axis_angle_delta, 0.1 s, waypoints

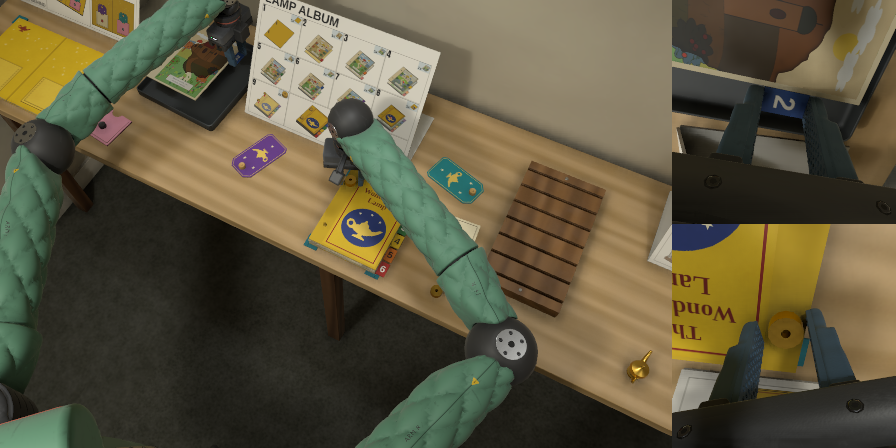R 850 2 41, -1 0 -100, -39 92 0, 33. L 1018 411 66, 0 -1 -100, 100 -5 0, 31. Base. Camera 229 -347 1193, 39 25 -89, 49 -87 -3

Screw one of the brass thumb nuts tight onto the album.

right position: 0.0 0.1 -0.1; rotation: 0.27 -0.28 -0.92 0.7; gripper: 1.6
left position: 0.0 0.0 0.0; rotation: 0.29 0.68 0.68 0.2; gripper: 0.0
base: 0.0 0.0 -0.1
